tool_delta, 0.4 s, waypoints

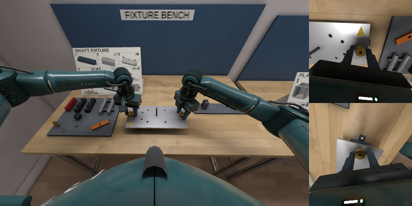R 138 430 341, 0 100 0, 46 0 -89, 37. L -117 428 344, 0 100 1, -98 0 21, 37. Base. Head 0 46. Camera 493, 0 72 70, 100 0 0

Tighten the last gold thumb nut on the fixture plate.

R500500499500501392500 L500500500500500392500 B500500500 E500500
